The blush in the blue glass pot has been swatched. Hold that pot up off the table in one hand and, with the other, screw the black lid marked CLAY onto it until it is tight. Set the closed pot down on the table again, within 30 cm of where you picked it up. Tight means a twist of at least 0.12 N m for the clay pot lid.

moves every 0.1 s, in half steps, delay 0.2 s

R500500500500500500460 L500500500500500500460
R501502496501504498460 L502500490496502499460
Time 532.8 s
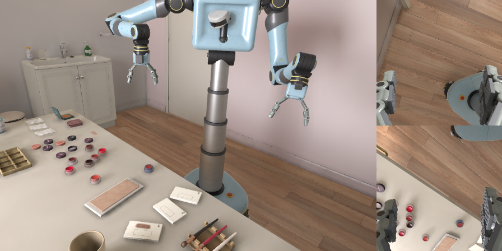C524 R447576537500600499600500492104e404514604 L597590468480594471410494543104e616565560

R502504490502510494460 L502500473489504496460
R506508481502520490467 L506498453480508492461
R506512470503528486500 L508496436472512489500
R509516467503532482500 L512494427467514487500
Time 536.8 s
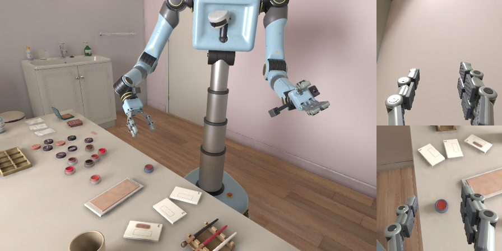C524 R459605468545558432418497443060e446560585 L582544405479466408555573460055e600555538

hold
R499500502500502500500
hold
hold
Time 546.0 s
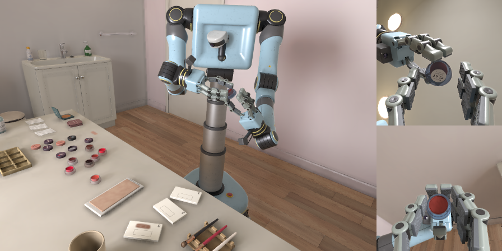C524 R534556451589514456456551426035e488579549 L539560450434425488561457433055e590569529

hold
hold
L500498500500500500460
L500498500500500500460
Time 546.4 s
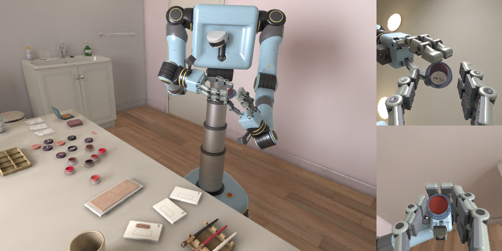C524 R534556451589514456456551426035e488579549 L538560450434425488561457433055e590569529

L500498500500500500460
L501498503500500500460
L502498501
hold
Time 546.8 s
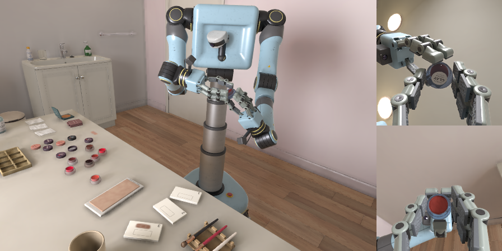C524 R534556451589514456456551426035e488579549 L538559450434426488561457433038e589569529

hold
hold
R499500502500500500520
hold
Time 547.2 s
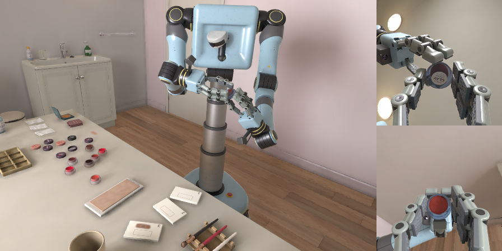C524 R534556451589514456456551426035e488579549 L538559450434426488561457433037e590570529

hold
hold
hold
hold
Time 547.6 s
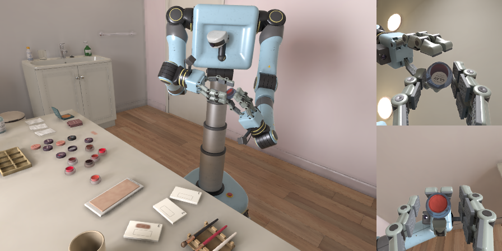C524 R534556451589514456456551426055e488579549 L538559450434426488561457433037e590569529

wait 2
R490494503
R471488508
R442492516501502503500 L502502501
R415502524505502504500 L506506502502502501500
R399516531510504508500 L507506503506506502500
R396526534514506514500 L506504502510510502500
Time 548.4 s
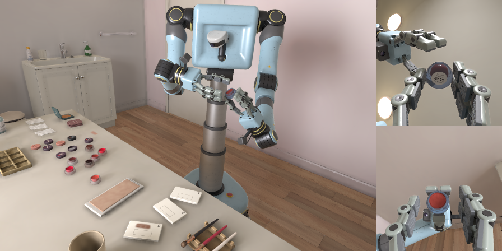C524 R528555452588515456455551427055e483580550 L538560450434426488561457433037e590569529

R400534535517506517500 L504504501512512503500
R402538534519506518500 L504504501514512503500
R402542534519506518500 L502502501514512503500
R402544536517508517500 L502502501514514503500
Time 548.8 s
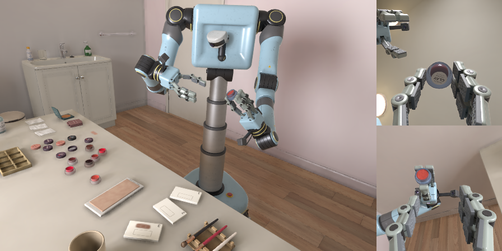C524 R510559458586524454449552432055e463580556 L539561450435425488558461428037e590569529

R402546536517508517500 L504500501513514505500
R403546537517508517500 L504502500513512505500
R403546537519508518500 L504502500514512503500
R403546537519508518500 L504502500514512503500
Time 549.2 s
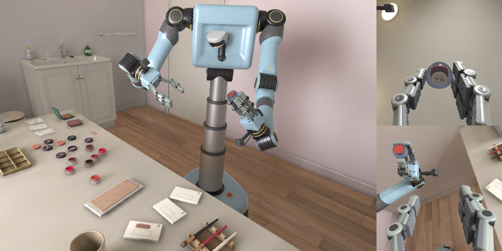C524 R487568466578542454438553443055e445577565 L540562450436425486551471419037e590570529

R405546538519508518500 L504502501514512503500
R405548538517508517500 L502502501514514503500
R405546538517508517500 L502502501514514503500
R403546539519508518500 L504502500514512503500
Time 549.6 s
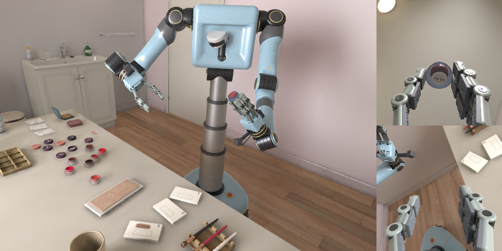C524 R470577472571555456429552452055e430569575 L541562450436425485545480413037e591571530

R404546541519508518500 L504502500514512503500
R404544541519508518500 L504502500514514503500
R404544541519510518500 L503502499513514505500
R404544541519510518500 L503502499514512503500
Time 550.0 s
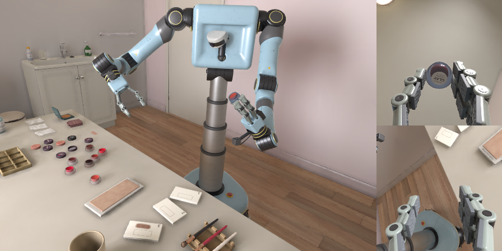C524 R447588481559570460420547464055e419561583 L542563450437425483536491407037e591572531

R404544541516510519500 L503502499512512503500
R406542542516508519500 L504502500512512503500
R406542542518508520500 L505502498513512505500
R403542543519510518500 L503502497514512503500
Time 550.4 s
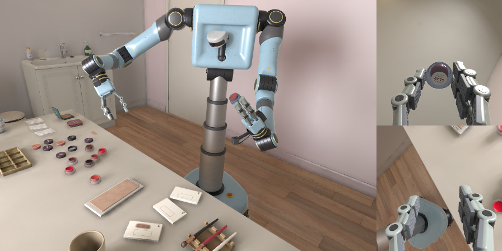C524 R427597490547581466412541475055e413553588 L542564450437425482527501404037e591572531

R403542543518510520500 L503500497514514503500
R404540546518510520500 L503500497514514503500
R407542545518510520500 L503500497514514503500
R404542546518510520500 L502500494514512503500
